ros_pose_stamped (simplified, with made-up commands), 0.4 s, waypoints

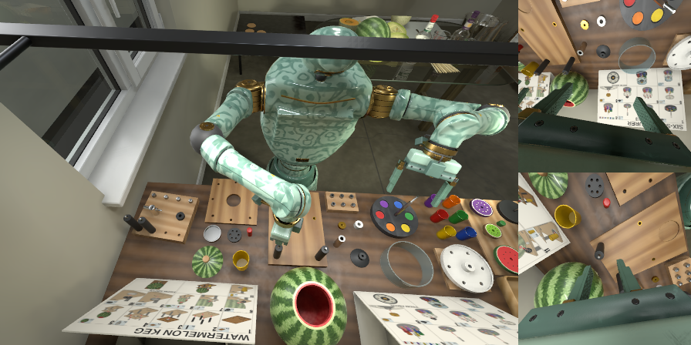R 570 -113 210, 1 0 -100, -96 28 0, 44. L 473 249 308, 48 -17 -86, 34 94 1, 110. Base. Camera 810 -176 877, -56 -2 -83, -5 100 1
right_pose: {position: {x: 0.5696, y: -0.1132, z: 0.2097}, orientation: {x: -0.600, y: 0.800, z: -0.001, w: 0.003}}
right_gripper: {position: 0.0437}
left_pose: {position: {x: 0.4729, y: 0.2488, z: 0.3084}, orientation: {x: 0.169, y: 0.950, z: -0.041, w: 0.258}}
left_gripper: {position: 0.1100}
base: {forward: 0.0000, left: 0.0000, turn_left: 0.000}

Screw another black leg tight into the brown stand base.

right_pose: {position: {x: 0.5554, y: -0.2576, z: 0.2235}, orientation: {x: -0.590, y: 0.807, z: 0.001, w: -0.001}}
left_pose: {position: {x: 0.4729, y: 0.2487, z: 0.3085}, orientation: {x: 0.169, y: 0.950, z: -0.041, w: 0.258}}
base: {forward: 0.0000, left: 0.0001, turn_left: 0.000}
